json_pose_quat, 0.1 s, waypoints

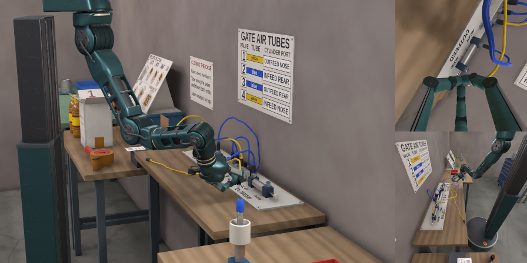R 547 -168 88, 66 55 -52, 49 21 85, 5, tips 0 -6 147, 6 4 148, -16 9 152. Base. Camera 398 -2044 697, 1 97 -23, 100 -1 -1
{"arm": {"position": [0.547, -0.168, 0.088], "rotation": [0.172, 0.428, 0.758, 0.461], "gripper": 0.005, "thumb": [0.000, -0.006, 0.147], "index": [0.006, 0.004, 0.148], "middle": [-0.016, 0.009, 0.152]}, "base": [0.000, 0.000, 0.000]}

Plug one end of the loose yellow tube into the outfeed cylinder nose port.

{"arm": {"position": [0.566, -0.153, 0.096], "rotation": [0.197, 0.471, 0.674, 0.534], "gripper": 0.034, "thumb": [0.000, 0.017, 0.130], "index": [-0.024, -0.014, 0.117], "middle": [0.026, -0.015, 0.114]}, "base": [0.001, 0.000, 0.000]}
